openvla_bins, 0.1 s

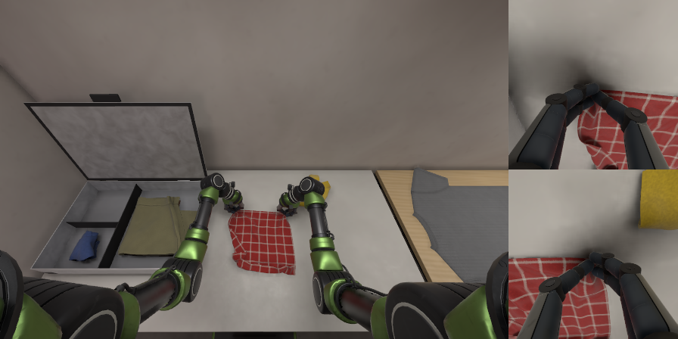R 155 208 924, 0 62 79, 100 2 -2, 0, tips 0 -7 146, 12 3 147, -12 4 147. L -98 197 943, 0 61 79, 100 5 -4, 0, tips 0 6 145, 12 0 146, -12 -4 147. Base. Head 0 52. Camera 882, 0 -62 -79

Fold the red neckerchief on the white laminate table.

128 123 125 130 128 128 0 128 128 128 128 128 128 128 128 128 128 123 124 132 128 128 0 128 128 128 128 128 128 128 128 128 128 128 128 128 128
